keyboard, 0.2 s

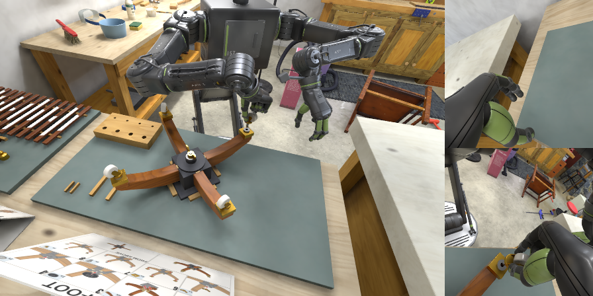R 120 416 556, 1 100 2, 70 -2 71, 6, tips 15 33 124, 15 63 126, 7 45 63, -10 43 56, -22 42 51. L 312 443 528, 0 100 0, -51 0 86, 56, tips 15 -12 125, 24 -82 125, 7 -83 125, -10 -40 66, -21 -39 59. Base. Camera 1385, 5 72 69, 100 -7 0

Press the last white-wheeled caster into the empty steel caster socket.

R> f6 s1 x6
